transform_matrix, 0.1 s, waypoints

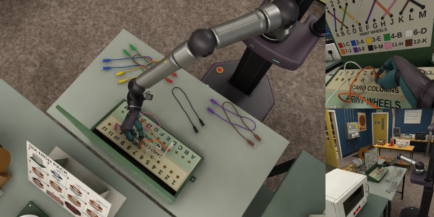R 755 -177 939, 35 75 -56, 92 -18 34, 0, tips 16 37 124, 16 58 126, 6 45 63, -10 43 56, -22 42 51. Base. Camera 910 75 2192, -25 -20 -95, -61 80 -1
matrix: -0.160 0.923 0.350 0.755 0.636 -0.175 0.752 -0.177 0.755 0.343 -0.559 0.939; gripper: 0.000; thumb: 0.016 0.037 0.124; index: 0.016 0.058 0.126; middle: 0.006 0.045 0.063; ring: -0.010 0.043 0.056; little: -0.022 0.042 0.051
base: 0.000 0.000 0.000

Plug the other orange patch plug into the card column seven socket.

matrix: -0.157 0.924 0.349 0.754 0.635 -0.175 0.752 -0.177 0.756 0.340 -0.560 0.938; thumb: 0.017 0.054 0.117; index: 0.019 0.041 0.119; middle: 0.006 0.045 0.062; little: -0.021 0.041 0.051
base: 0.000 -0.001 0.000
